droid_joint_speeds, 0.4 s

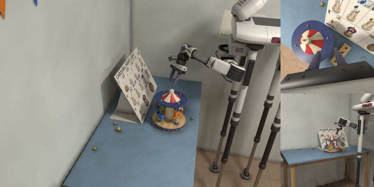R joints -100 102 72 138 92 91 -86, 571 201 1076, 29 28 -92, 71 -71 0, 42. Torso joints 683. Base. Camera 436 1800 1912, 18 -84 -51, -97 -23 3

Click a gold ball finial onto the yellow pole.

[0.33, -0.22, 0.37, 0.15, 0.29, -0.35, 0.67, 0.61, 0.000, 0.000, 0.000, 0.000]
